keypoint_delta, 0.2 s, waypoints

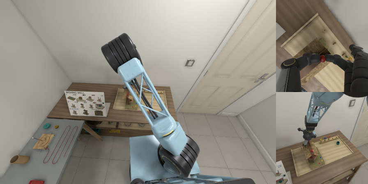R -105 780 738, -11 96 25, 75 -8 66, 9, tips 0 -16 155, 30 95 176, 0 16 159, -30 95 176. Camera 998, 0 76 64, 100 0 0

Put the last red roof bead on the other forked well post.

R496501500506500506493501494t500513494i500500500m500474483r500501500
